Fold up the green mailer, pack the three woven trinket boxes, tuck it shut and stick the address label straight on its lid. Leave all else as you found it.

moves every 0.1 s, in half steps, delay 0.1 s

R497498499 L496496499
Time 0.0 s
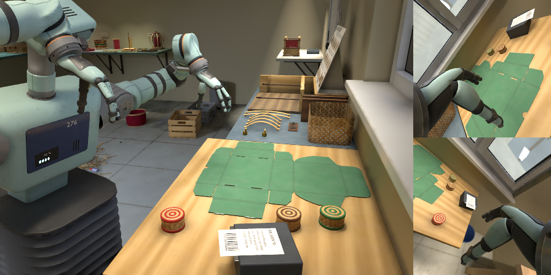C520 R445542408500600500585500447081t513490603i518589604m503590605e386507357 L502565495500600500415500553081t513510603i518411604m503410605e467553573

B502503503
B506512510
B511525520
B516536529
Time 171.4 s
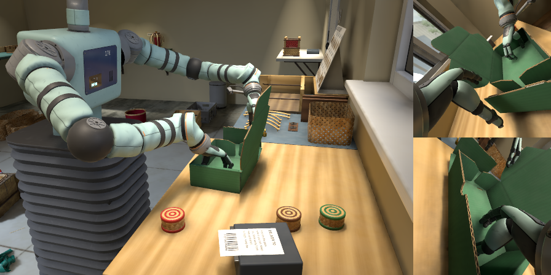C520 R504614478501600501591499541050t513508604i518570605m503570605e439557409 L541590524504597476485524596081t512511603i518411604m504411605e485553606

L524510490
Rt500501501 L501500497m498498500
L466482511
Rt499501501 L436466522498502501500m498497499
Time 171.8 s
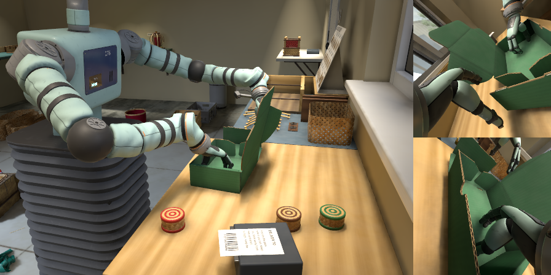C520 R504614478501600501591499541050t513507604i518570605m504570605e439557409 L546593522504597476484524596081t512511603i518411604m504412606e487554601

L431468526492512501500m499497499
L440478521485522500500m500498499
Rt499501500 L456490514482526502500m501500500
L471500509480528502500m501501500
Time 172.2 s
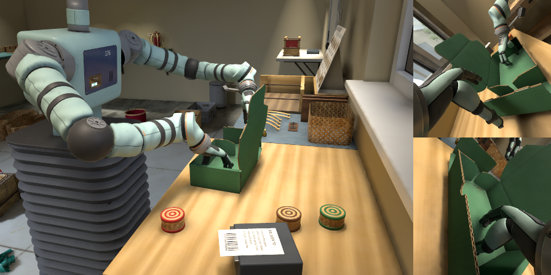C520 R504614478501600500591499541050t513508605i518571606m504570605e439557409 L533587527503596471493530595081t512511603i518411604m502409605e481554613

L478508505480528502500
Rm500502500 L482516504480524502500
L485532500475516502500
L489548499476510503500
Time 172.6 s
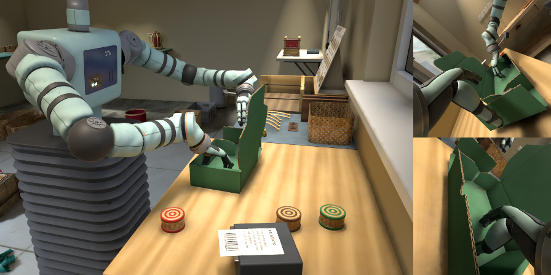C520 R504614478501600501591499541050t513507605i518571606m504570605e439557409 L528589528495590456511544589081t512511603i518411604m503410605e478561612

L493556498480504502500
Rt499502500 L496554495482498504500
L497532497
Rm499501500 L499508498498498501500
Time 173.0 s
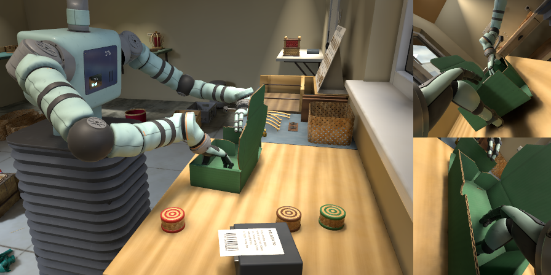C520 R504614478501600500591499541050t513508604i518571606m504571605e439557409 L526600528491581442513559580081t512511603i518411604m503410605e473571607

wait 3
Rm500501501
hold
Ri501499500 L501498497
Rm500500501
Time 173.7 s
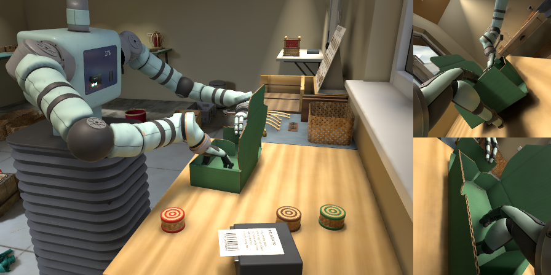C520 R504614478501600501591499541051t513508604i517571605m503571605e439557409 L526602528491580441512560579081t512511603i518411604m503410605e473572606

hold
Rt499502501
Ri499500500
L499504496494500500500
Rm501500500 L499516490482502502500
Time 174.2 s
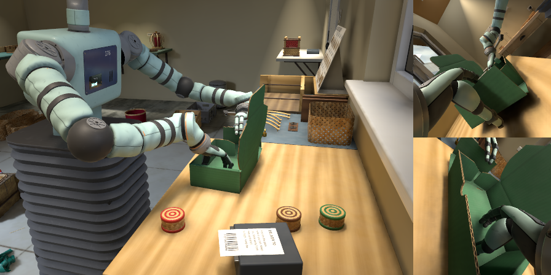C520 R504613478501600501591499541050t513508605i518570605m503571606e439557409 L526602527491580440512560579081t512511603i518411604m503410605e473572606

L495516483482502504500e491530465
Rt500501500 L491504478494502502500
Rt500504500i500497500m500498500 L491488478504504499500
Rt500508499i500494499m500497499 L491478478508506498500
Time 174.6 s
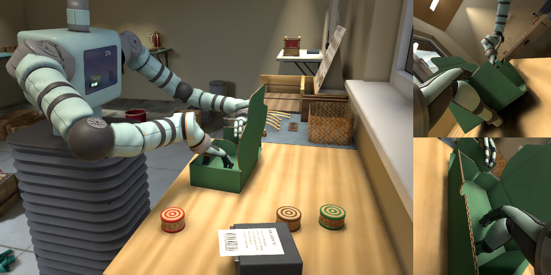C520 R504614478501600500591499541050t513508605i517570605m504571605e439557409 L525604524489574434512567573081t512511603i518411604m503410605e472577601

Rt500509499 L488472476506510498500
Ri500498500 L485468471502514499500t501498500
Rt500499500i500505500m500502500 L483468467498516501500t501498501
Ri500506501m500503501 L482470464496516501500t501497501
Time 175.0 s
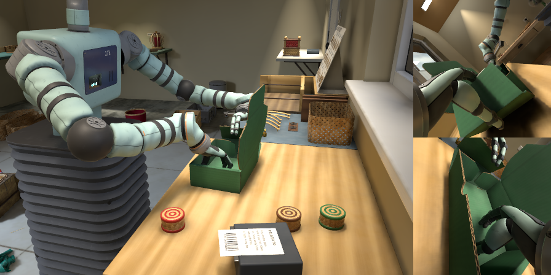C520 R504614478500600500591500541045t513509604i517565605m504568604e439557409 L522598518484576437520565574081t512512602i518411604m503410605e474574600

Ri501507501 L482476462494512502500
Ri501506501 L483482459496508501500t501496501
Ri501507500 L485488465
hold
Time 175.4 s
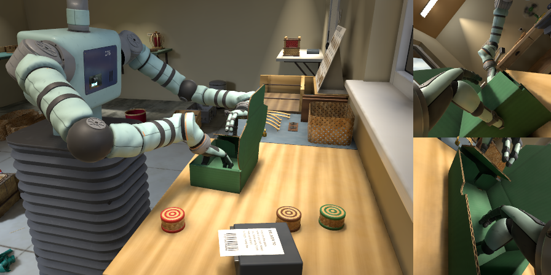C520 R504614478501600501591499541048t513508604i518568606m504570605e439557409 L518593510479575437525566570081t513512603i518411604m503410605e477574595

Ri500506500
Rt499500501i499500500m500502500 Lt500496501
Ri500497500 L499498498
Rm499503501 L499498498t500493502i500503501m500505500
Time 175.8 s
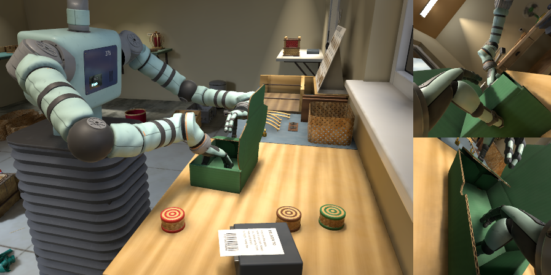C520 R504614478501600501591499541052t513507604i518574605m504570605e439557409 L518593509479575437525567570081t513511603i518411604m503410605e477574594

Rt500501501i500498500 L500500500t500494502i500508501m500511500
L501500502i500509501m500513500
L501500504t500496501i500510500m500513500
Rt500501500 L501502504i500512500m500512500
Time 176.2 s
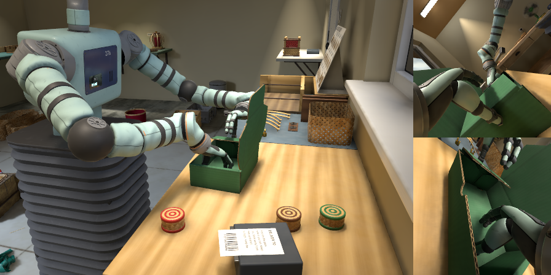C520 R504613478501600500591499541051t513508605i518571605m503571605e439557409 L518594510479575437525567570075t513508604i518420605m503422605e477574594

L501502502i500512500m500511500
Rm500501500 L501502502t500495501i500501500m500499500
L501502502t500491502i500499501m500497500
L501502502t500490502i500501500m500499500
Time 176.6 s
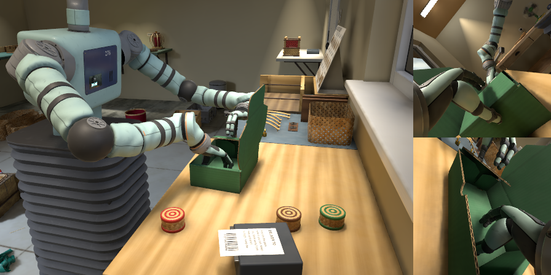C520 R504614478501600501591499541051t513508605i518571605m503571605e439557409 L518594511479575437525567570063t513505604i518429605m503430605e477574594

L501502502t500490501i500504500m500503500
Rt500502500 L501502502m500503500
L501500502
L501500502t500495500i500501500m500501500
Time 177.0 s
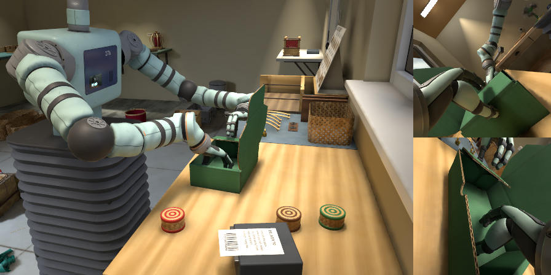C520 R504614478501600500591499541051t513507605i518571605m503571605e439557409 L519595512479574437525567570054t513498606i518431606m503431605e477574594

Rm501501501 L501502502i500501500m500501500
L499502503t500496500i500502500m500502500
Rm500500501 L499500503t500496500
L500502500506500498500i500502500m500502500
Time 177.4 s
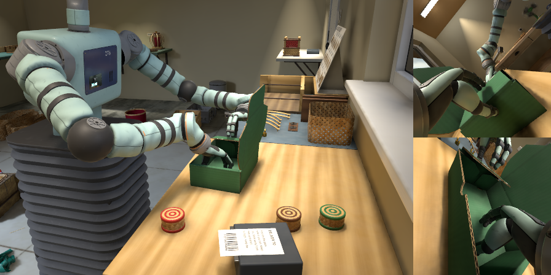C520 R504614478501600501591499541051t513508604i518571605m504571605e439557409 L519596513479575437525567570050t512495605i518433606m503433605e477574595

L499504498519500494500t501496500i500502500m500502500
L498506494529500491500
L498508492531500490500t500496499i500502499m500502499
L499504496524500490500i500502499m500503499
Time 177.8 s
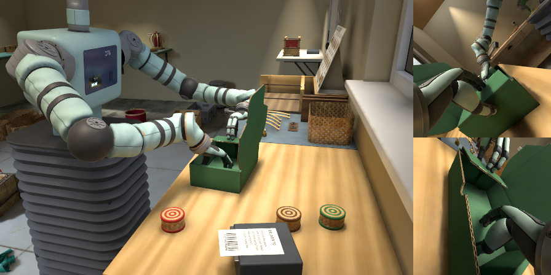C520 R504614478501600501591499541051t513508604i518571605m503571605e439557409 L519598513482584449528554580045t513492605i518435606m503434605e478572596

L499500498t500496499i500504499m500504499
Rt499503500 Lt500495499i500504500m500505500
Lt500494499i500504500
Lt500494499i500504500m500504500
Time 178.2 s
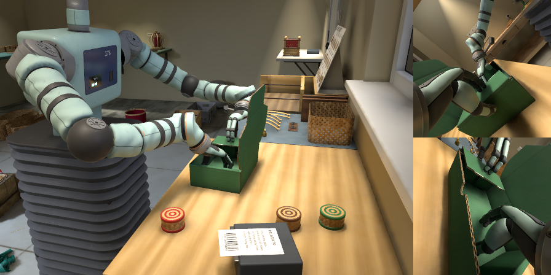C520 R504614478501600501591499541051t513508604i518571605m503571605e439557409 L519598513485588456530547583038t513489604i518439605m503438604e480569597

Rm500499500 Lt500494500m500504500
Rt499503501 Lt500494500i500503500m500504500
Lt500494500i500503500m500504500
Lt500494500i500503500m500504500
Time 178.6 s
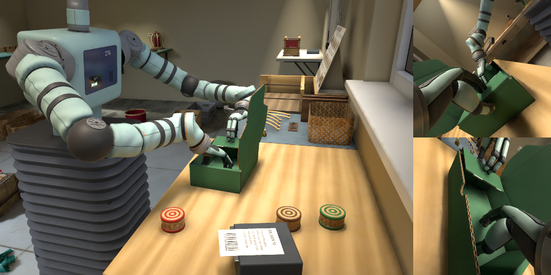C520 R504614478501600501591499541051t513508604i518571605m503571605e439557409 L519598513485588456529547583032t513486604i518443605m503441605e480569597

Lt500496500
Lm500503500
hold
Lt500498500i500499501
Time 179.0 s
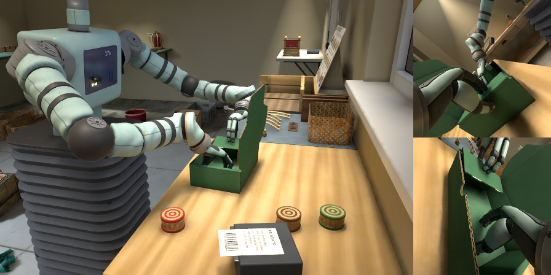C520 R504614478501600500591499541051t513508605i518571605m503571605e439557409 L519598513485588456529547583029t513486605i518445605m503444605e480569597

Lt500499500m500501500
Rt499504500 L499502498508498498500t501492499i500502500m500502499
L497510499517498495500i500503499
Rt499504499 L497514499523500493500t500491499i500505499m500505499e515478501
